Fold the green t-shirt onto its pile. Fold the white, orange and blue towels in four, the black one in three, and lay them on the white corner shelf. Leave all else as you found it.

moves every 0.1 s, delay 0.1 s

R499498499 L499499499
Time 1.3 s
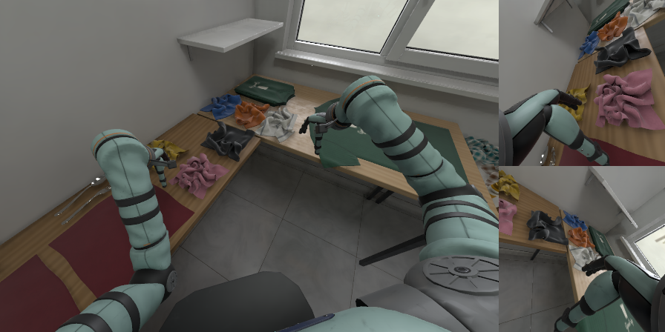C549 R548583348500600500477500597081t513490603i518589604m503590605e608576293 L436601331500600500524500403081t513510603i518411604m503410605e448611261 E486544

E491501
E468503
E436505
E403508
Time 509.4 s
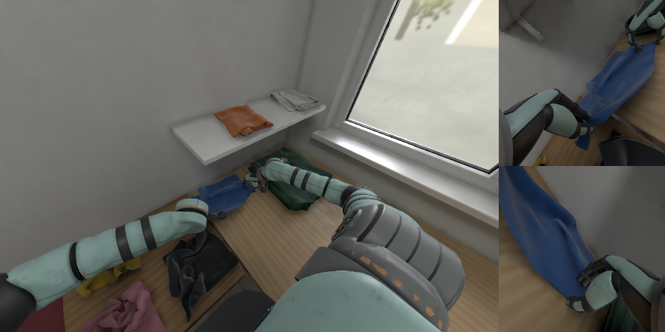C541 R503652380498600501417498556028t513519605i517560605m504559605e579595320 L458631330498600505541506409000t512469605i518456606m503456605e412574258 E460540

hold
hold
hold
hold
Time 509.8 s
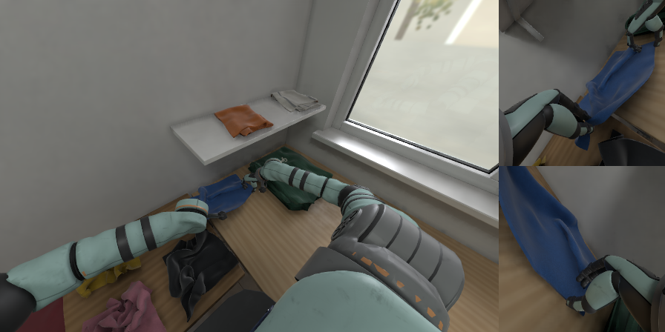C541 R503652380498600501417498555028t513519605i517560605m504559605e578595321 L458631330498600505541506409000t512469605i518456606m503456605e412574259 E460540

R501502499
R502505499
R501506499
R500506498
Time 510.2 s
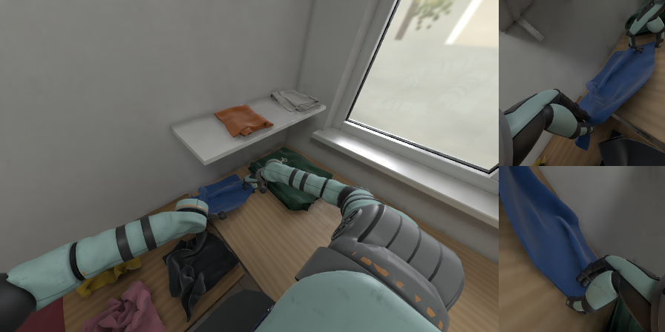C541 R503654380498600501417498555028t513519605i517560605m504559605e578596321 L458631330498600505541506409000t512469605i518456606m503456605e412574258 E460540

hold
R500501498
hold
R500501498500499499500m500501501
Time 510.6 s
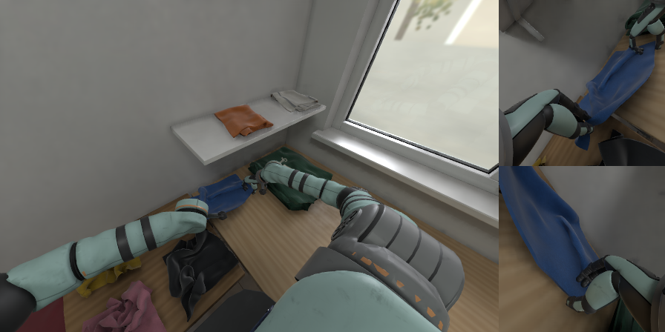C541 R503655381498600501417497555028t513519605i517559605m504559605e577596321 L458631330498600505541506409000t512469605i518456606m503456605e412574259 E460540

hold
hold
R501501498t500503500i500498500m500498501
R502501497t500506500i500495500m500496500
R503501496m500495500
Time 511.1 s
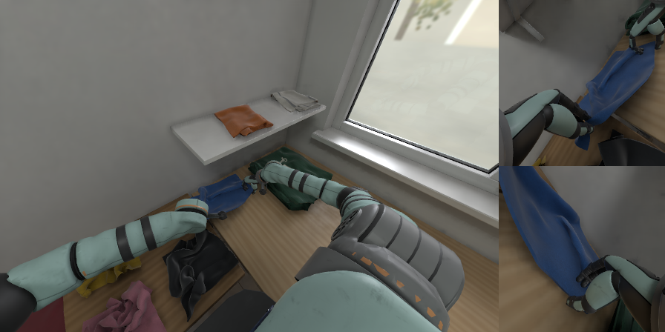C541 R503655381498600502416497555026t513520605i517559605m504559605e577596321 L458631330498600505541506409000t512469605i518456606m503456605e412574259 E460540

R504501497t500505500i500495500m500495500
R504501497t500505500i500495500m500495500
R503501497t500506500i500495500m500495500
R503501497t500506500i500494500m500495500
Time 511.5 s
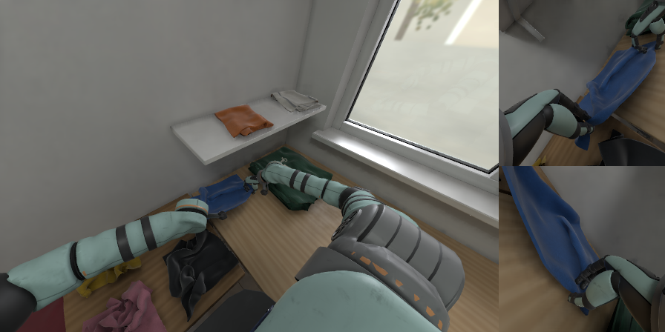C541 R504655380498600502416497555016t513526605i517554606m504554605e578596320 L458631330498600505541506409000t512469605i518456606m503456605e412574259 E460540

R503501496t500507499i500494499m500495500
R503501496t500507499i500493499m500495500
R503502497t500508499i500493500m500495500
Rm500495500
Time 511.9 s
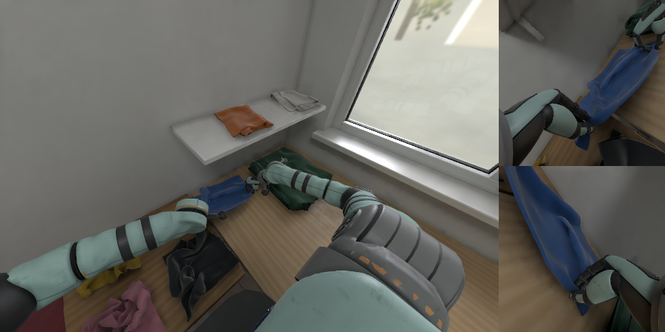C541 R505655379498600502416497555005t513530605i517549606m504548605e579596320 L458631330498600505541506409000t512469605i518456606m503456605e412574259 E460540

R502501498t499502499i500499499m500495500
Rm500495500
Rm500494500
Rt500507498i500495499m500499499
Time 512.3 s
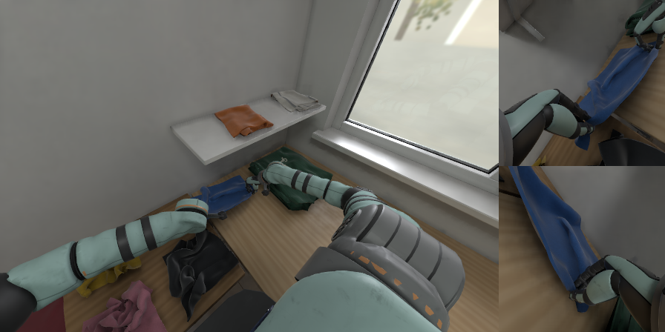C541 R505655379498600502416497555004t513529605i517548606m504544606e580596320 L458631330498600505541506409000t512469605i518456606m503456605e412574259 E460540

Rt501514496i500491498m500498498
Rt502520493i499487496m500496497
Rt502522491i499486494
hold
Rt503521492
hold
R501500498 L500497499
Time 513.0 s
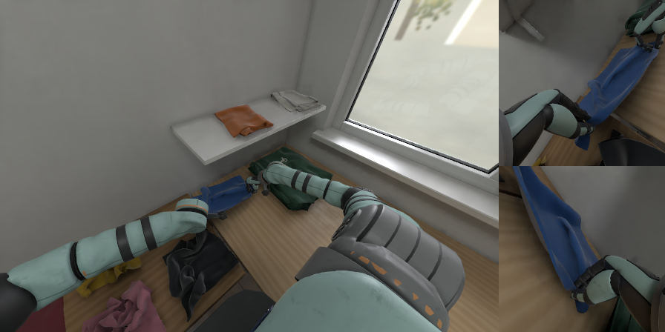C541 R505655379498600501416498555001t512531605i517547606m503544605e580595320 L458631330498600505541506409000t512469605i518456606m503456605e412574259 E460540

R501494498500502500500 L501493498500499500500
R501487497500503500500 L502488498
R501479496501504501500 L503483498500499500500
R502473494501505501500 L503480497
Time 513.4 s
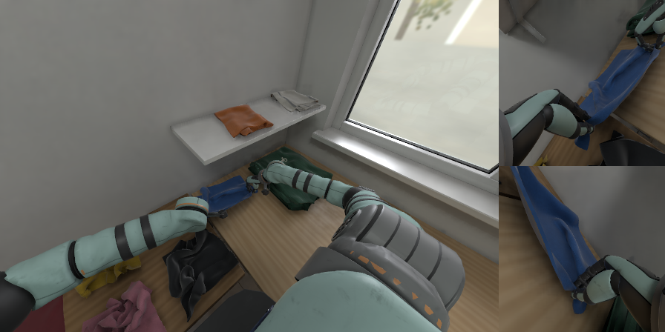C541 R506653379498600501418498557001t512532605i517547606m503544605e581594319 L458628330498600505542506409000t512469605i518456606m503456605e412573259 E460540

R506468491501506501500 L502476496500499500500
R509467488500507501500 L501475496
R512469485500507500500 L501476497
R514471483500506500500e519485492 L501477498e499485503
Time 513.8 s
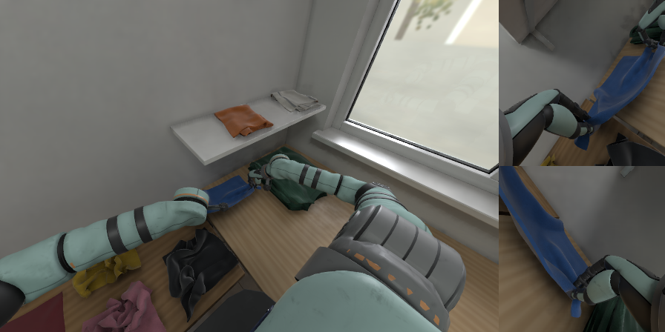C541 R508640375497600503423495564001t512532605i517547606m503545605e588589318 L459619329498600505543506410000t512469605i518456606m503456605e411568260 E460540

R514471482500506501500 L501478498
R514471482500506501500 L502479497
R514471483500506500500 L502478496
R513470483500505500500 L502478494
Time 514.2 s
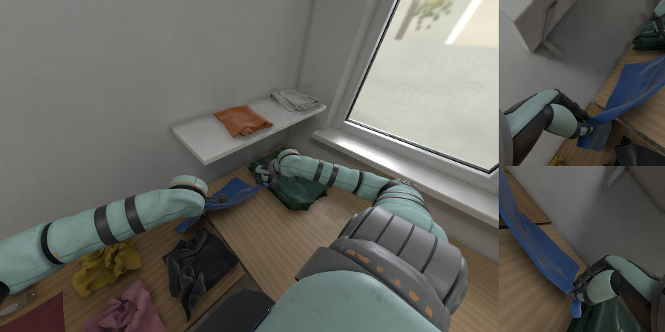C541 R514627368496600504430494571001t511532605i517547606m503545605e597581314 L460609329498600505543506410000t512469605i518456606m503456605e410562261 E460540

R513470483499505500500 L503478492
R513469483499505499500 L504479491
R512469484500505499500e512480491 L504479491
R511468485500505500500 L505479490
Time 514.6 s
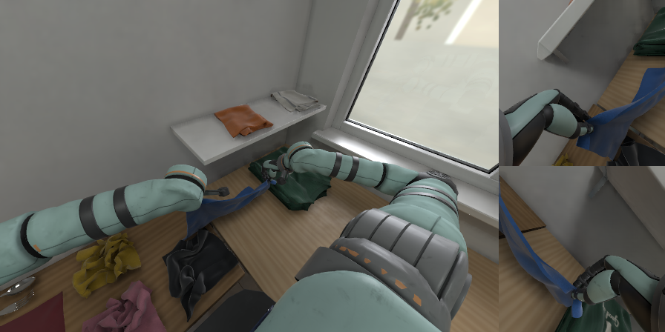C541 R520614361496600504436494577001t511532605i517547606m503545605e604570310 L461600326498600505543506410000t512469605i518456606m503456605e409556261 E460540

R510467487499506500500 L504479490
R508466489499506499500 L503479490499500500500
R506465490499505499500 L503480490
R505466491499505499500 L503482490499500500500
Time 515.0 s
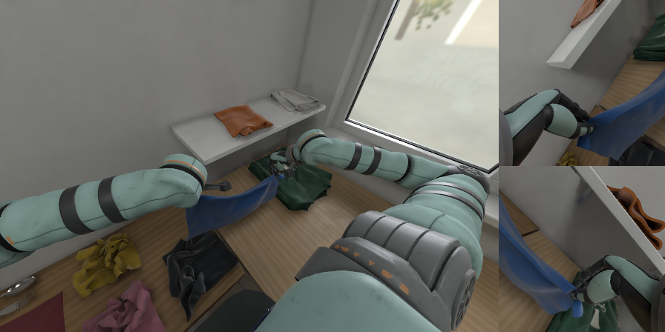C541 R524600356497600504443495582001t511532605i517547606m503545605e607562306 L463591322498600505543505410000t512469605i518456606m503456605e408550262 E460540

R504469493499504499500 L502484491
R503472495499504500500 L502486492
R502478496500503500500 L502489494499500499500
R501485497500502500500 L501493495
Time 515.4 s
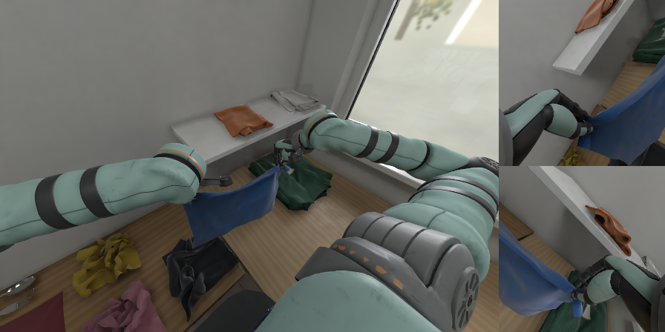C541 R526587353498600503449496586001t511532605i517546606m503545605e608555306 L464585319498600504543505410000t512469605i518456606m503456605e408544261 E460540

R500492498 L500496496
hold
R500498498
hold
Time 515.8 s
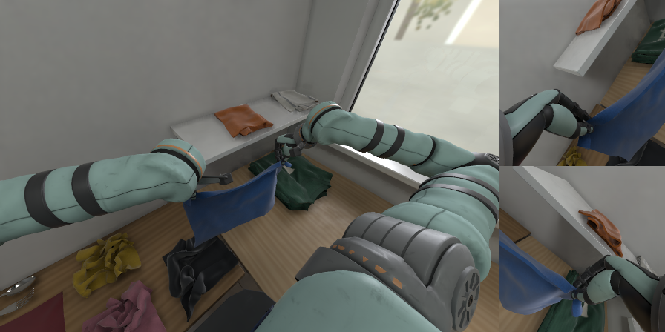C541 R527583353498600503451496587001t511532605i517546606m503545605e608554307 L464583318499600503543503410000t512469605i518456606m503456605e408542261 E460540

hold
R500494498e500495500 L500495498e502482499
R500487498e501485499 L500487498e505455496
R500480498e501477499 L500479498e508442493
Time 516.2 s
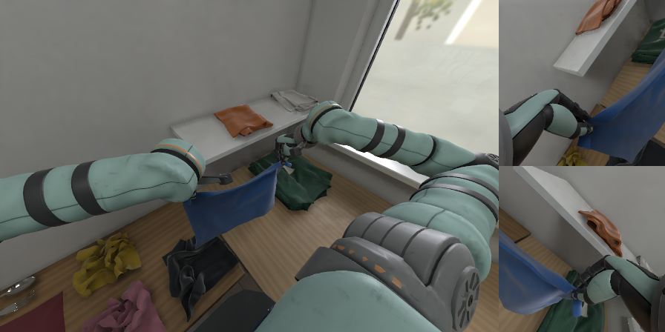C541 R527583353498600503451496587001t511532605i517546606m503545605e608553306 L464583318498600503543503410000t512469605i518456606m503456605e408539261 E460540

R501477498e501475500 L500477498e510445493
R501481498e500478500 L500481498500500500500e510454495
R499488499e500484500 L499487499e510464496
Re500494501 L499496499e508480498
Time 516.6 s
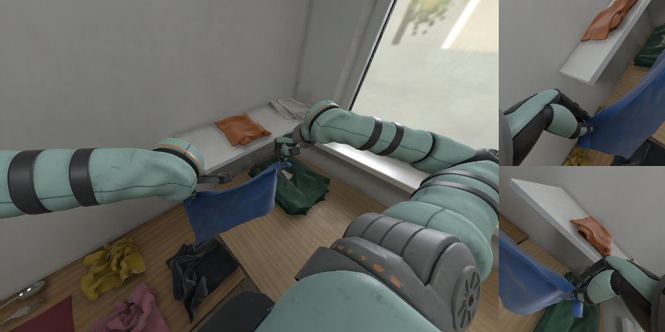C541 R525583354498600503451496587001t511532605i517546606m503545605e607552308 L463583320498600503543504410000t512469605i518456606m503456605e410524259 E460540

R499499499 L499500499e504493499
Le501500500
hold
hold
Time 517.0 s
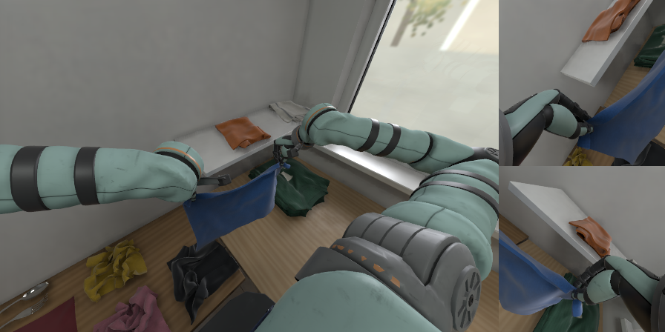C540 R525584355498600503451496587001t511532605i517546606m503545605e607552308 L463584320498600503543504410000t512469605i518456606m503456605e412520259 E460540

hold
hold
B499501500
B492505500
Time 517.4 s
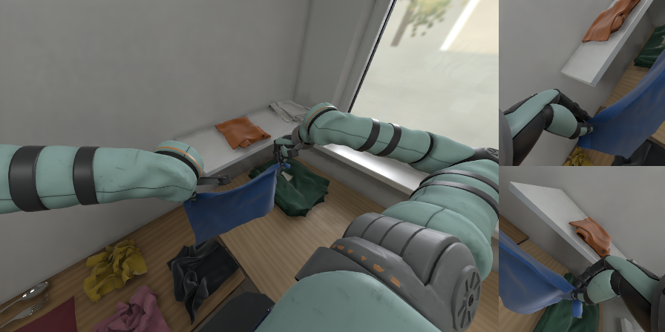C540 R525584355498600503450496587001t511532605i517546606m503545605e607552308 L463584320498600503543504410000t512469605i518456606m503456605e412520259 E460540

B479513501
B468520501
B463523501
B466521501
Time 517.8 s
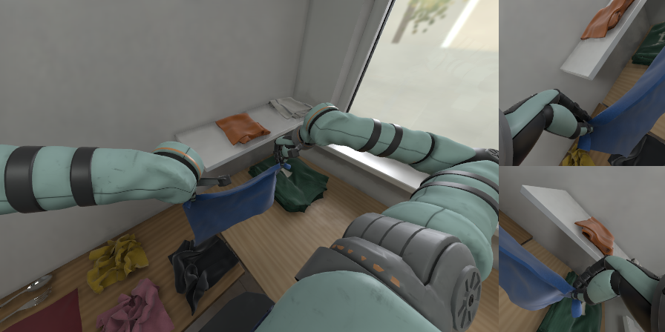C541 R525585353498600502450497587001t511532605i517546606m503545605e608552303 L463584318498600502543503410000t512469605i518456606m503456605e412519254 E460540

B475515501
B489507500
B498501497
B500499491
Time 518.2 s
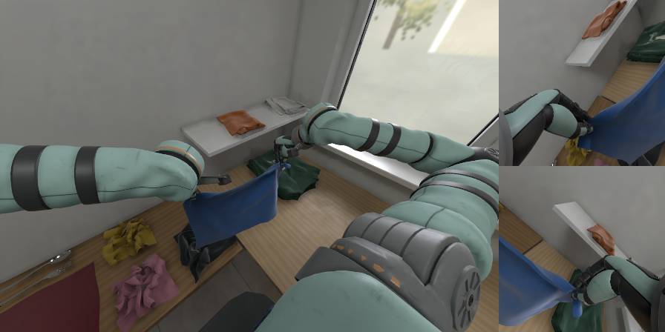C539 R525583357497600505451495587001t511532605i517546606m503545605e606552315 L462583322498600505543505410000t512469605i518456606m503456605e411521265 E460540

B499500484
B498500477
B497500470
B495501464
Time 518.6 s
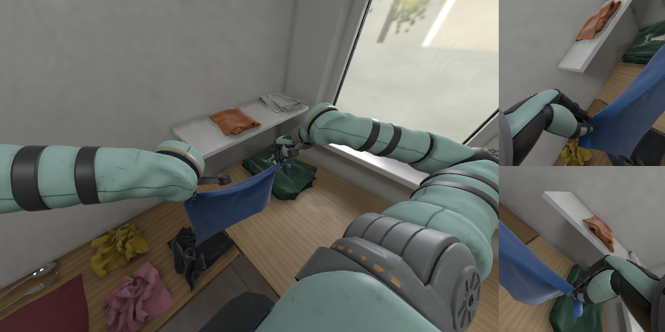C541 R525585354498600502451497587001t511532605i517546606m503545605e608552305 L463585319498600502543503410000t512469605i518456606m503456605e413520255 E460540

B494501458
B495500452
B495500447
B494500442
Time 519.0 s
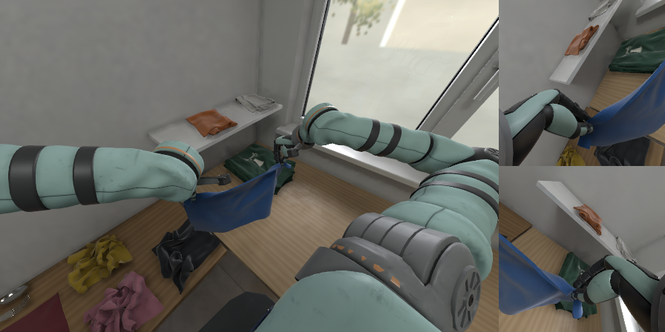C540 R525584355498600503451496587001t511532605i517546606m503545605e607552310 L463584320498600503543504410000t513469605i518456606m503456605e412520260 E460540

B493501437
B493501433
Rm501493497 B492501429
B491501426
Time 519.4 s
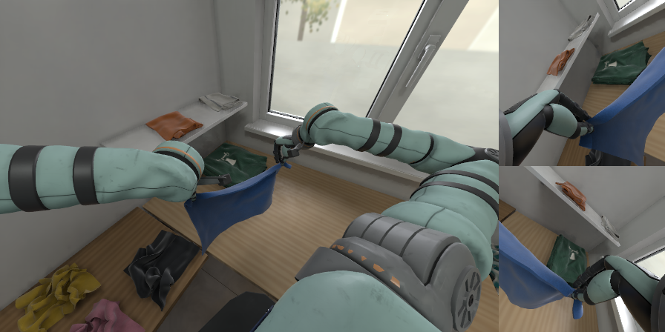C541 R525584354498600503450496587001t510532605i517546605m503545606e607552307 L463584319498600503543503410000t513469605i518456606m503456604e412520258 E460540

B491501423
B492501422
B492501420
B491501418
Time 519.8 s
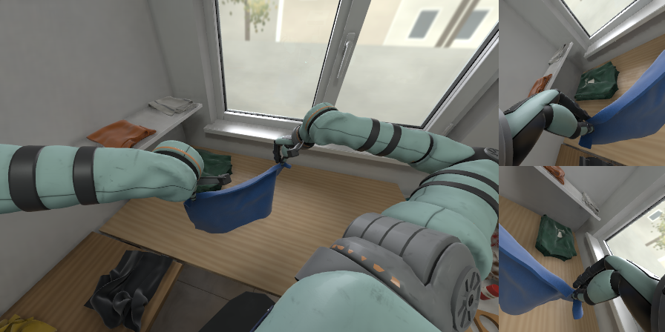C540 R525584355498600503450496587001t510532605i517546605m504545606e607552308 L462584320498600503543504410000t513469605i518456606m503457604e412520259 E460540

B491501417
B491501418
B491501419
R500498498500500499500 B491501420
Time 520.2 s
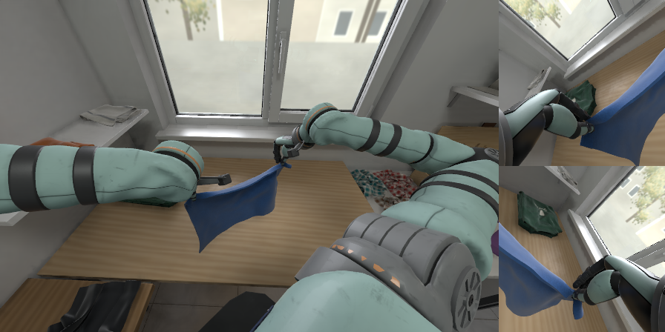C541 R525584354498600503450496587001t510532605i517546605m504545606e607552308 L463584320498600503543504410000t514469605i518456606m503457604e412520258 E460540

B491501421
B491501423
B492501427
B492501430
